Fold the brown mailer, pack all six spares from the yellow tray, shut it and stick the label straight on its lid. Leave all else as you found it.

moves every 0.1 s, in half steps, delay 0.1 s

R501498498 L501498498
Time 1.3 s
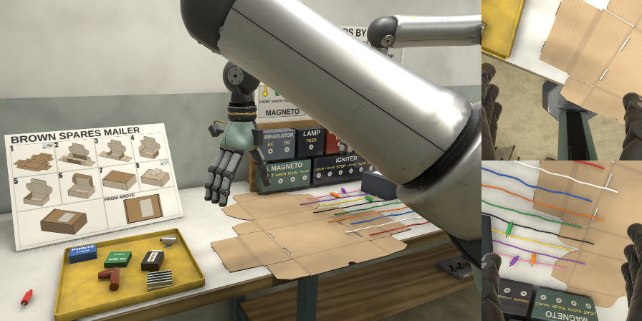C515 R588551483500600500427500431126t500425645i523574647m500574647r477574647e661476467 L503562420500600499572501569126t500576645i523426647m500426647r477426647e500484347

R501496498 L501496498
R501490498e495492502 L499490497e501492503
R502480496e495482502 L500480496e499482502
R500470496e495472502 L502472496e498474504
R500462496e495464502 L502464496e500466504
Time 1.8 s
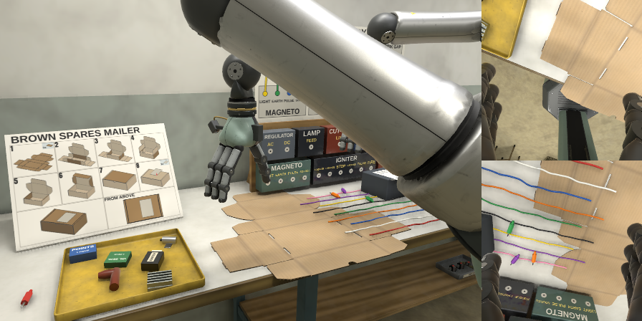C515 R588548483500600500427500431126t500425645i523574647m500574647r477574647e661474467 L503559420500600499572501569126t500576645i523426647m500426647r477426647e500482347

R501456498e496458500 L501456498e502460505
R501450498e494456499 L501448498e503456504
R501448498e494456499 L501448498e503456504
R501450498e494456499 L501452498e503458504
R499454497e496458500 L501456498e502460505
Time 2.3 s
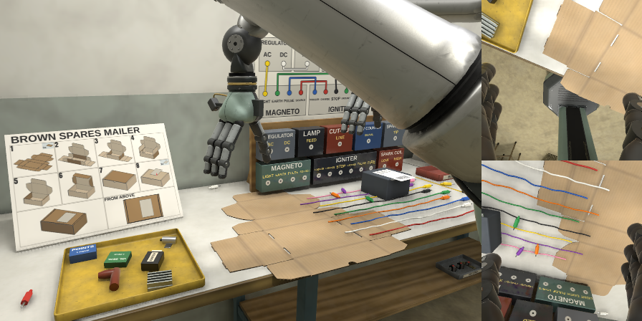C515 R588535483500600500427500432126t500425645i523574647m500574647r477574647e661463467 L503546420500600499572501569126t500576645i523426647m500426647r477426647e501470347

R500458496e495460502 L501458498e500460504
R501458498e495458502 L502458496e501458503
R501456498e496458500 L502456496e501460503
R502456496e496458500 L499458497e500462504
R502456496e496458500 L499458497e500460504
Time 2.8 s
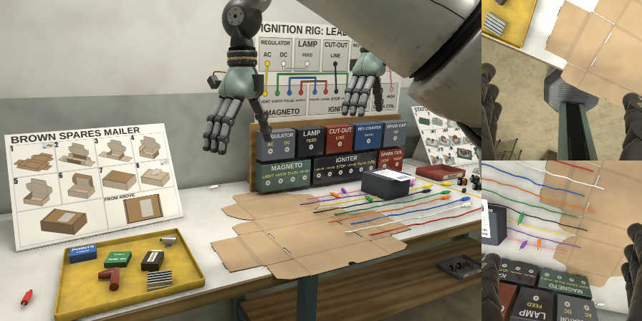C515 R588523483500600500427500431126t500425645i523574647m500574647r477574647e661451467 L503534420500600499572501569126t500576645i523426647m500426647r477426647e501459347

R501458498e495460502 L502458496e500460504
R499458497e495460502 L502456496e501460503
R499460497e495460502 L501460498e500462504
R501456498e495458502 L501458498e500460504
R502454496e495458502 L501456498e502458505
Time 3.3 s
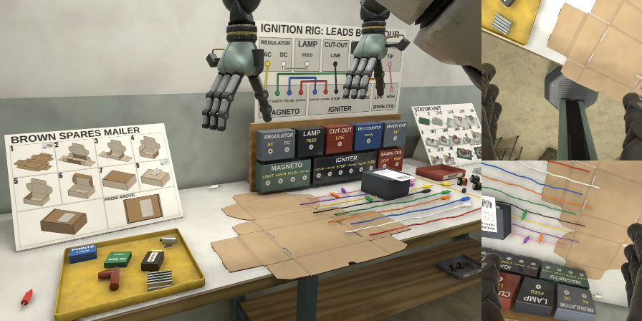C515 R588512483500600500427500431126t500425645i523574647m500574647r477574647e661440467 L503523420500600499572501569126t500576645i523426647m500426647r477426647e501447347

R502456496e495458502 L502456496e501458503
R502460496e495460502 L502460496e500462504
R501458498e495460502 L499458497e500462504
R499456497e493458501 L499456497e502460505
R499458497e495458502 L502458496e501460503
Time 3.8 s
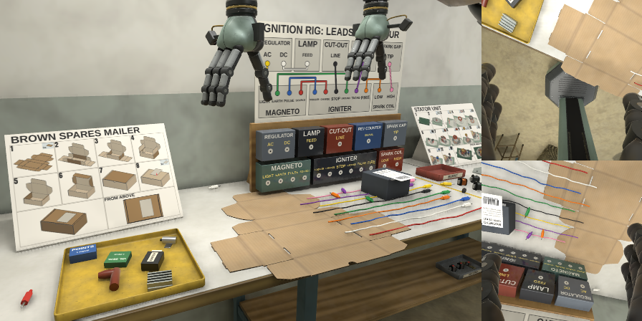C515 R588501483500600500427500431126t500425645i523574647m500574647r477574647e661429467 L503512420500600499572501569126t500576645i523426647m500426647r477426647e501436347

R502456496e496458500 L502456496e501460503
R502458496e495460502 L502458496e500462504
R502456496e495458502 L501458498e502460505
R501460498e495460502 L501460498e500460504
R499462497e494460503 L501462498e500462504
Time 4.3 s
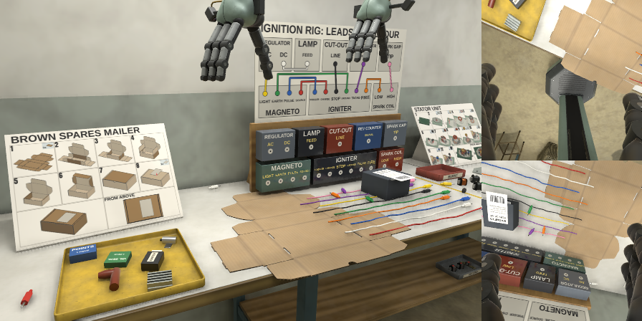C515 R588490483500600500427500431126t500425645i523574647m500574647r477574647e661417467 L503501420500600499572501569126t500576645i523426647m500426647r477426647e501425347

R499470497e495464504 L502470496e497468505
R502480496e495476504 L500480496e498478504
R502488496
hold
hold
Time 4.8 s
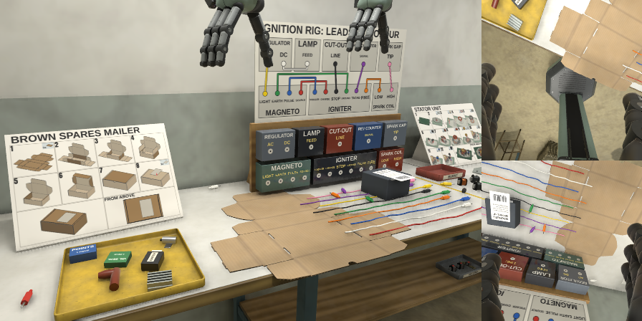C515 R588484483500600500427500431126t500425645i523574647m500574647r477574647e661410467 L503495420500600499572501569126t500576645i523426647m500426647r477426647e500417347

hold
hold
R502498496 B500501499
B502505490
B507511474
B511518457
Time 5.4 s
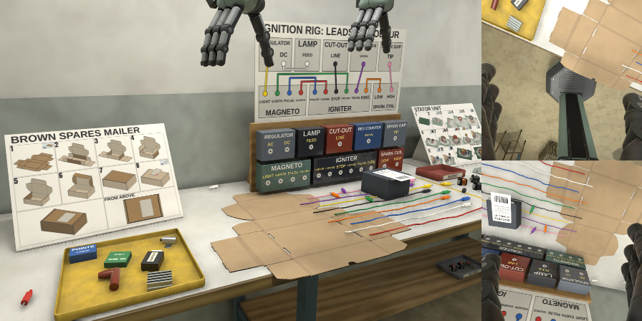C515 R590484483499600500426500433126t500425645i523574647m500574647r477574647e662410466 L504495422500600499574501568126t500576645i523426647m500426647r477426647e499417348

B514524444
B516527436
B518528435
L501496496 B516526439
B514523445
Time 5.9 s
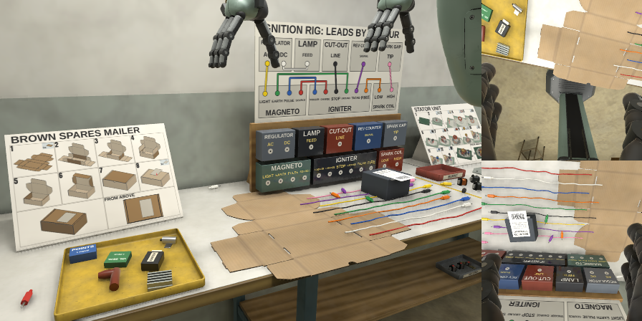C515 R604484485500600500413500451126t500425645i523574647m500574647r477574647e671410454 L506495444500600499587501550126t500576645i523426647m500426647r477426647e488417371

B511518457
B507511473
hold
hold
hold
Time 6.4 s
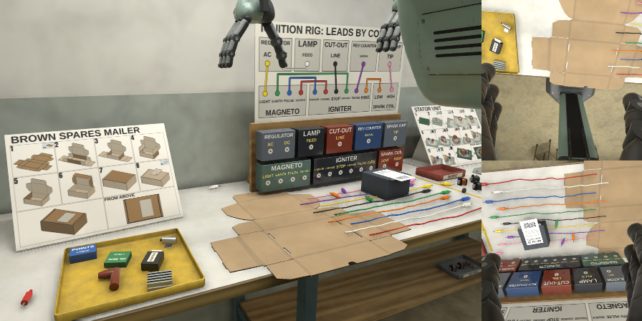C515 R612484484500600500408500461126t500425645i523574647m500574647r477574647e676410444 L510495454500600499592501540126t500576645i523426647m500426647r477426647e483417387

hold
hold
hold
E504499
E521493
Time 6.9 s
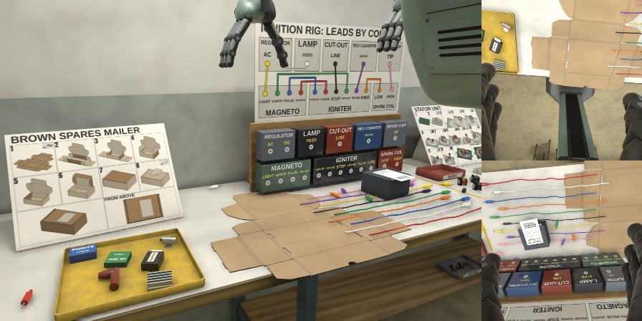C515 R612484484500600500408500461126t500425645i523574647m500574647r477574647e675410444 L511495454500600499592501540126t500576645i523426647m500426647r477426647e483417387

E544486
E558481
E551483
hold
hold
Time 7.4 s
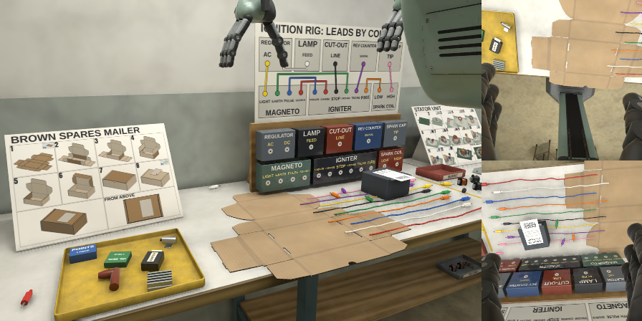C515 R612484484500600500408500461126t500425645i523574647m500574647r477574647e675410444 L511495454500600499592501540126t500576645i523426647m500426647r477426647e483417387

hold
hold
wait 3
Ri500502499r500502499
Ri500510496r500510496
Ri500517491r500517491
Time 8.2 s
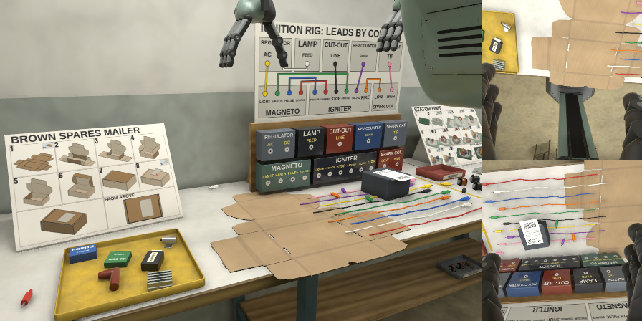C515 R612484484500600500408500461126t500425645i523575646m500574647r477575646e675410444 L511495454500600499592501540126t500576645i523426647m500426647r477426647e483417387

Ri500516491r500516491
Ri500516490r500516490
Ri500515489r500515489
hold
hold
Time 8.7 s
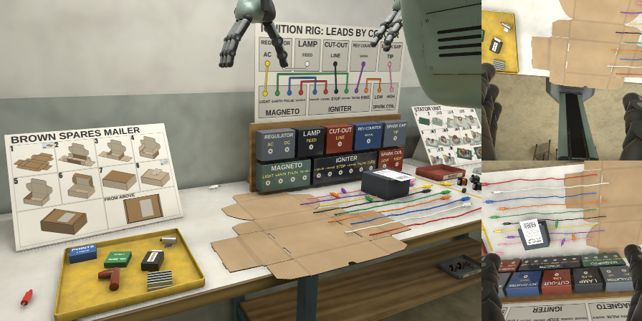C515 R612484484500600500408500461126t500424645i523598633m500574647r477598633e675410444 L511495454500600499592501540126t500576645i523426647m500426647r477426647e483417387

hold
R490504478500508500500t500504500m500497500e497494497 L506520496500484500500t500496500i500504500m500504500r500504500e503500503
R478514454499520502500t500507500m500493500e500488489 L512544497500466500500t500493500i500507500m500507500r500507500e505500504
R465528429498532504500t500510500m500490500e502488486 L518566494502450501500t500490500i500510500m500510500r500510500e505504509
R455544411498538504500t500511500m500490500e503502499 L523582492503438499500t500489500i500510500m500510500r500510500e499518517
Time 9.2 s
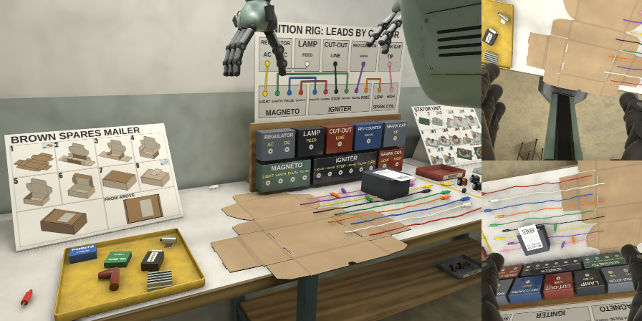C515 R609487478499600500405499470122t500429645i523602629m500569647r477602629e676408443 L513502454500600499583501555122t500571645i523431647m500431647r477431647e483417387

R457572417500536504500t500510500m500490500e499524523 L525590493501432498500t500490500i500511500m500511500r500511500e491540527
R465600433500530504500t500508500m500489500e496548546 L523590497501430498500t500492500i500511500m500511500r500511500e488556534
R474616450498522504500t500506499m500489499e486556553 L524592499503432499500t500494500i500511500m500511500r500511500e490560535
R481624459498518504500t500506499m500489499e475554553 L525592498502432501500t500494500i500511500m500511500r500511500
R482624460500518504500t500506499m500489499e468552549 L527590494500432500500t500494500i500511500m500511500r500511500
